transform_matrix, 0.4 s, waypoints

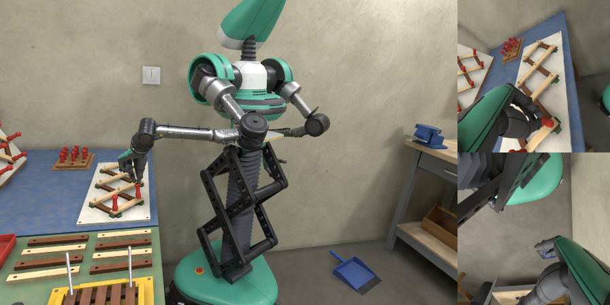R -55 -261 -18, -94 -18 -28, 29 -4 -95, 96, tips 15 -12 123, 21 106 124, 4 106 125, -13 107 122, -28 104 102. L 33 501 104, -6 -1 -100, -100 0 6, 0, tips 15 -40 125, 24 -53 126, 6 -55 126, -10 -40 66, -21 -39 60. Base. Camera -808 957 557, 64 -69 -34, -71 -70 9
right matrix: -0.158 0.294 -0.943 -0.055 0.983 -0.041 -0.178 -0.261 -0.091 -0.955 -0.283 -0.018; gripper: 0.096; thumb: 0.015 -0.012 0.123; index: 0.021 0.106 0.124; middle: 0.004 0.106 0.125; ring: -0.013 0.107 0.122; little: -0.028 0.104 0.102
left matrix: 0.003 -0.998 -0.060 0.033 -1.000 -0.002 -0.014 0.501 0.013 0.060 -0.998 0.104; gripper: 0.000; thumb: 0.015 -0.040 0.125; index: 0.024 -0.053 0.126; middle: 0.006 -0.055 0.126; ring: -0.010 -0.040 0.066; little: -0.021 -0.039 0.060
base: 0.000 0.000 0.000

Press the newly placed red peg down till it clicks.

left matrix: 0.003 -0.998 -0.060 0.033 -1.000 -0.003 -0.013 0.501 0.013 0.060 -0.998 0.094; thumb: 0.016 -0.057 0.120; index: 0.022 -0.044 0.123; middle: 0.006 -0.046 0.122; ring: -0.010 -0.040 0.063; little: -0.020 -0.039 0.057
